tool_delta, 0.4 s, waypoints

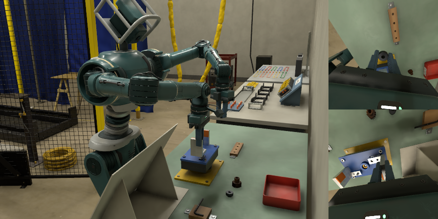R 126 448 1094, 0 100 0, -43 0 -90, 11. L 263 421 1372, 0 100 -1, 60 0 -80, 25. Base. Camera 1434, -1 27 96, 100 3 0

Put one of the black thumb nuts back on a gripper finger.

R500500503500500500489 L501500500500500498475
